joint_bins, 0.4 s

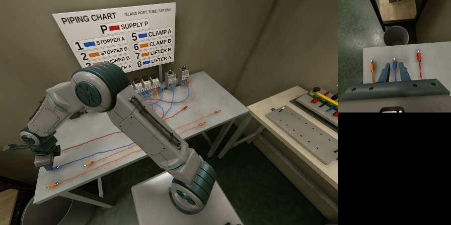R joints -32 40 28 94 -4 30 -37, 395 522 51, -1 41 -91, 100 3 0, 25. Torso joints 480. Base. Head -24 49. Camera -6 119 638, 60 -27 -76, -41 -91 0

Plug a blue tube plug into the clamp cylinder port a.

126 131 126 130 127 123 130 59 128 128 128 128 128 128
